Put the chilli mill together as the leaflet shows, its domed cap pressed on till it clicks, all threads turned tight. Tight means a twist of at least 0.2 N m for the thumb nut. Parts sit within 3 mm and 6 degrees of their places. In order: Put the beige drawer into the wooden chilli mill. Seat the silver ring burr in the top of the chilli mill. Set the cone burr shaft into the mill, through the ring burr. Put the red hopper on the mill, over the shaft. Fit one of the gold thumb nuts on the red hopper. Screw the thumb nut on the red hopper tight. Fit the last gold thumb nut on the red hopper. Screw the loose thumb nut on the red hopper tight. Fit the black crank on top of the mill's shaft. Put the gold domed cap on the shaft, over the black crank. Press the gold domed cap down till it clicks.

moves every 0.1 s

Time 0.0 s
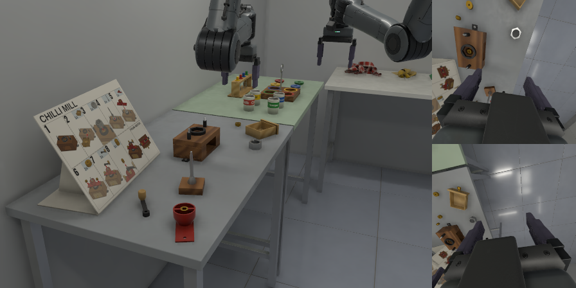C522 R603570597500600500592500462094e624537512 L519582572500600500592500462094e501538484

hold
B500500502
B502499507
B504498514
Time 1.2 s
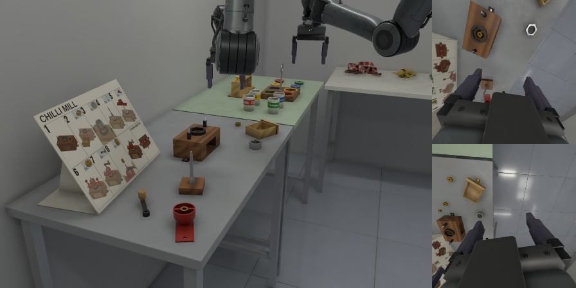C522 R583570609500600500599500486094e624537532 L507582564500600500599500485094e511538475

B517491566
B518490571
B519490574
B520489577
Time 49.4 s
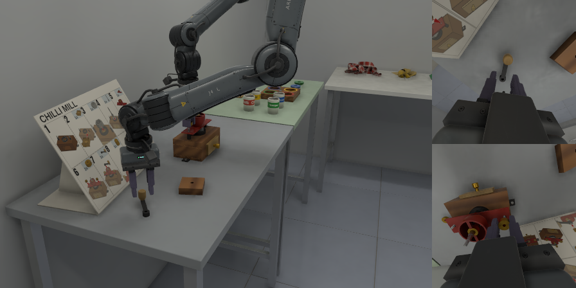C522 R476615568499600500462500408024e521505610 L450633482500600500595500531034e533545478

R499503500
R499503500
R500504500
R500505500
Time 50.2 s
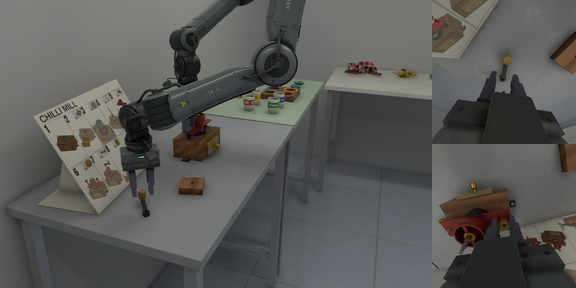C522 R476619568499600500462500408024e522506607 L450633482500600500595500531034e533545478

hold
hold
hold
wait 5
R499500501500522500500
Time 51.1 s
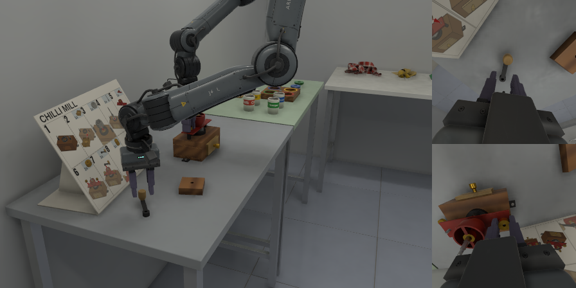C522 R476620568499600500458500409024e522507606 L450633481500600500595500531034e533545478

R499500501500545500500
R499500501499553500500
R499500500499553500500
R499500500500553500500
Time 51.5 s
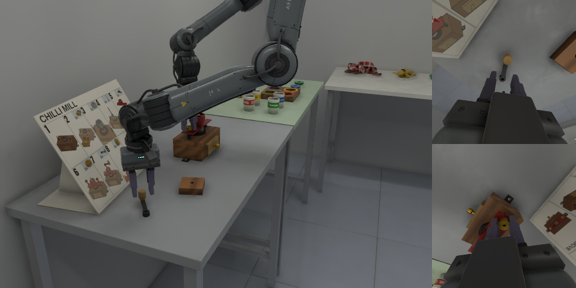C522 R476620568500600500406500466024e526511607 L450633482500600500595500531034e533545478

R499500500500553500500
R499500500500553500500
R499500500500553500500
R499500500499553500500
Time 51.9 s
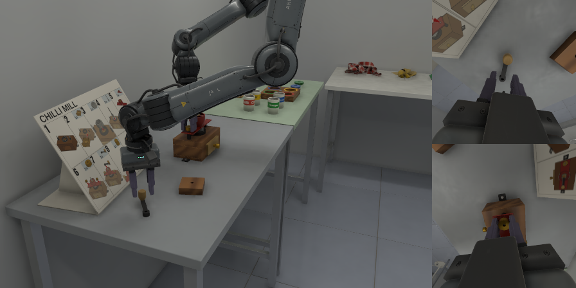C522 R476620568500600500411500545024e529516607 L450633481500600500595500531034e533545478

R499500500499553500500
R499500500500553500500e508509501
R499500500500553500500
R499500500500553500500
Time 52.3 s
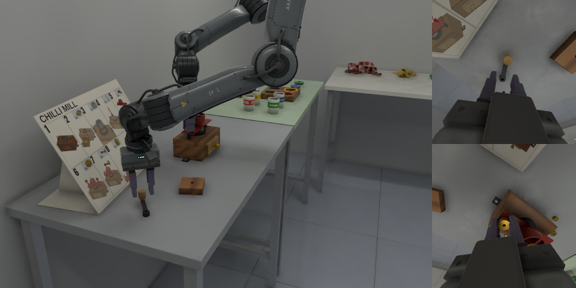C522 R476620568500600500471500596024e533521608 L450633481500600500595500531034e533546478

R499500500500553501500
R499500501500553501500
R499500501500553500500
R499500501500553500500e514511496
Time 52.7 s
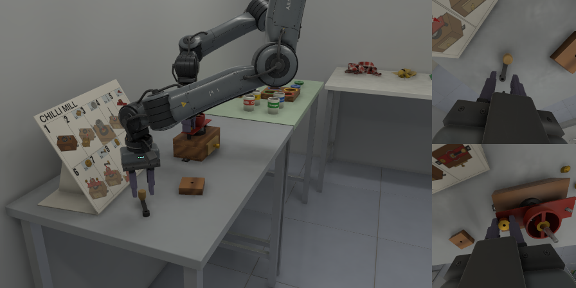C522 R476620568500600500549500587024e540527607 L450633481500600500595500531034e533546478

R499500500500553501500
R499500501500553501500
R499500501499553500500
R499500501499552500500
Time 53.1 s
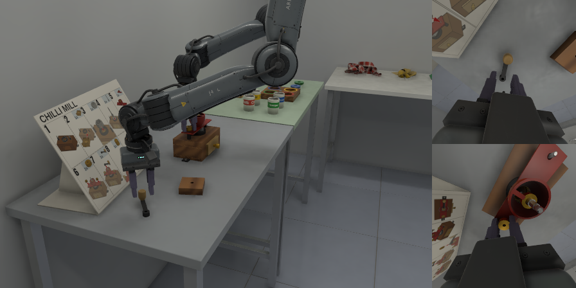C522 R476620568500600500597500524024e547533604 L450633481500600500595500531034e533545478

R499500501500549500510e515509492
R499500501500533500509
R499500501500515500500
R499500501500505500500
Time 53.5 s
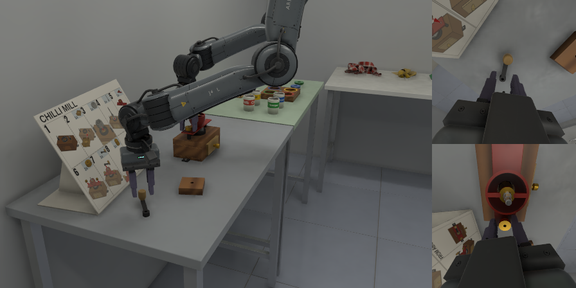C522 R475620569500600500598500482034e552536601 L450633482500600500595500531034e533545478

hold
hold
hold
hold
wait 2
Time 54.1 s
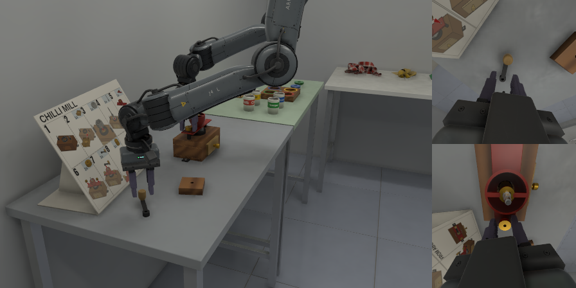C522 R475620568500600500598500482033e552536601 L450633482500600500595500531034e533545478

hold
R500500500500476501500
R500500500500452501500
R500500501501444500500
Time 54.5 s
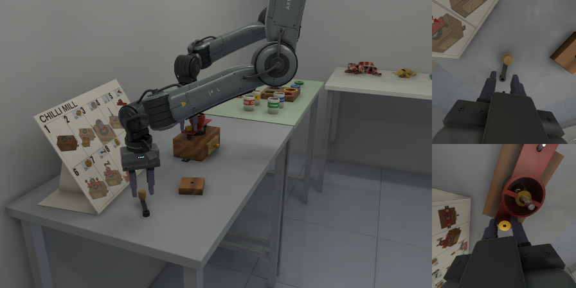C522 R475620568499600500598501518033e550534603 L450633481500600500595500531034e533545478

R500500500501443499500
R500500499500443499500
R500499500500443500500e479483507
R500499500500443500500
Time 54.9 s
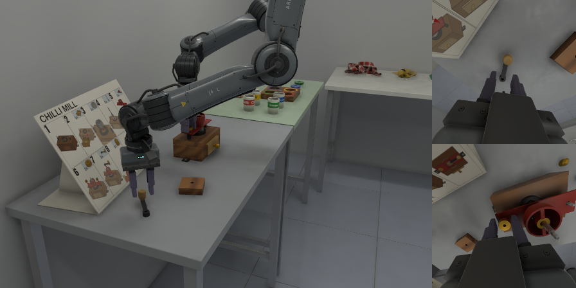C522 R475620568499600500550500587033e541528607 L450633482500600500595500531034e533545478

R500500501500444499500
R500500500500444499500
R500500499500443500500
R500500499500443500500
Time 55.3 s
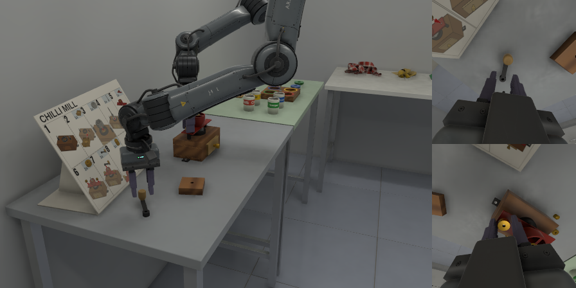C522 R475620568499600500456500590033e534522608 L450633482500600500595500531034e533545478

R500500500500444499500
R500499501500444499500
R500499500500443500500
R500500500500443500500
